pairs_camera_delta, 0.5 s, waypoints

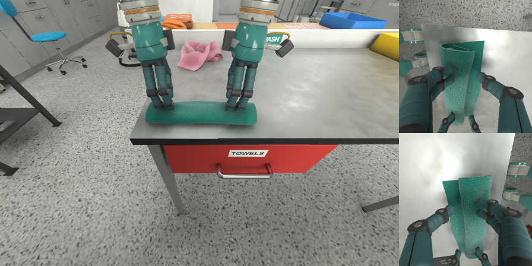R 79 -84 340, -10 73 68, -1 68 -73, 40, tips 0 -29 145, 12 28 147, -12 28 147. L -78 -85 340, 11 73 67, -1 -68 74, 40, tips 0 29 145, 12 -28 146, -12 -28 146. Base. Head 0 48. Camera 1036, 0 -67 -74

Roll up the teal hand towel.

R: position x=+0 y=-20 z=-21 rotation rx=+7.9 ry=-0.5 rz=-0.6 grip=-1 thumb thumb_x=+0 thumb_y=-1 thumb_z=+0 index index_x=+0 index_y=+0 index_z=+0 middle middle_x=+0 middle_y=+0 middle_z=+0 | L: position x=+1 y=-19 z=-21 rotation rx=+7.9 ry=+0.4 rz=+0.4 grip=+1 thumb thumb_x=+0 thumb_y=+0 thumb_z=+0 index index_x=+0 index_y=-1 index_z=+0 middle middle_x=+0 middle_y=+0 middle_z=+0 | base forward=+0 left=+0 turn_left=+0.0 | head pan=-0.1 tilt=+0.0
